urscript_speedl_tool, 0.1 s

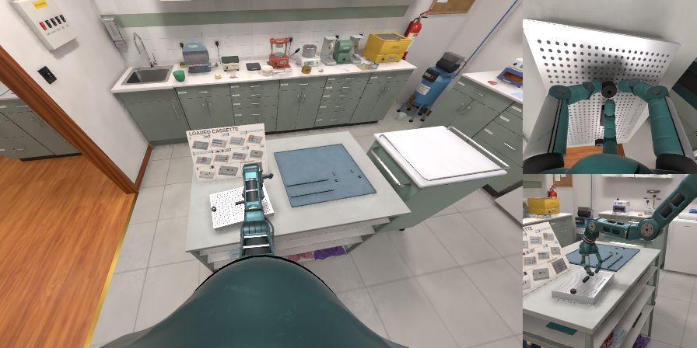R -39 779 472, -3 98 -19, -10 -19 -98, 30, tips 0 -23 152, 20 12 152, -21 12 152. Base. Camera 840, 0 78 63, 100 0 0

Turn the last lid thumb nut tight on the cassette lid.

speedl(in_tool([0.000, 0.000, 0.000, 0.00, 0.00, 0.00]), a=5)
rq_move(211)
set_thumb([0.000, 0.042, -0.001])
set_index([-0.043, -0.020, -0.001])
set_middle([0.042, -0.019, 0.000])
set_base([0.000, 0.000, 0.00])
